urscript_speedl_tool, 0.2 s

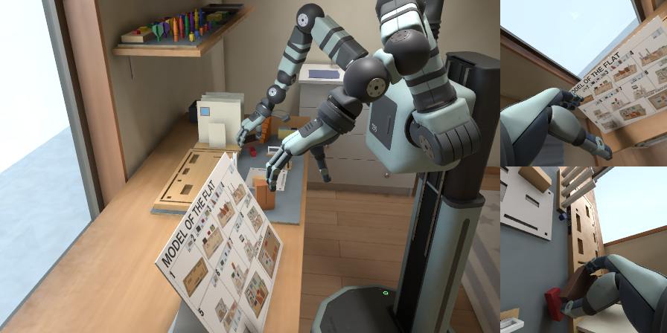R -10 621 1413, -14 97 20, -84 -1 -54, 64, tips 13 2 105, 20 78 106, 5 78 105, -9 36 47. L 82 352 635, 0 100 0, 99 0 11, 81, tips 13 10 103, 18 -89 104, 3 -89 105, -11 -90 102. Base. Camera 1458, -1 46 89, 100 1 0

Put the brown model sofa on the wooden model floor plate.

speedl(in_tool([0.057, 0.221, -0.018, -0.18, 0.06, -0.70]), a=5) # right
rq_move(101) # right
set_thumb([0.000, 0.000, 0.000]) # right
set_index([0.000, 0.000, 0.000]) # right
set_middle([0.000, 0.000, 0.000]) # right
set_ring([0.000, 0.000, 0.000]) # right
speedl(in_tool([0.000, 0.000, 0.000, 0.00, 0.00, 0.00]), a=5) # left
rq_move(0) # left
set_thumb([0.000, 0.000, 0.000]) # left
set_index([0.000, 0.000, 0.000]) # left
set_middle([0.000, 0.000, 0.000]) # left
set_ring([0.000, 0.000, 0.000]) # left
set_base([0.000, 0.000, 0.00])
